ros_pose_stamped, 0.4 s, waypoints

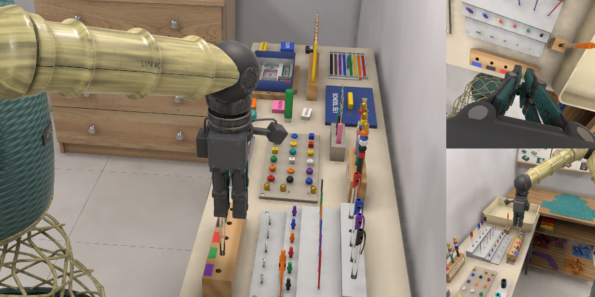R 585 -296 159, 2 0 -100, -12 -99 0, 9. Camera 598 -1084 744, -3 85 -52, 100 3 0
pose: {position: {x: 0.5847, y: -0.2958, z: 0.1590}, orientation: {x: -0.998, y: 0.060, z: -0.008, w: 0.001}}
gripper: {position: 0.0086}

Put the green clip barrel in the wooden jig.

pose: {position: {x: 0.5834, y: -0.3005, z: 0.1396}, orientation: {x: -0.983, y: 0.184, z: -0.007, w: 0.001}}
gripper: {position: 0.0000}
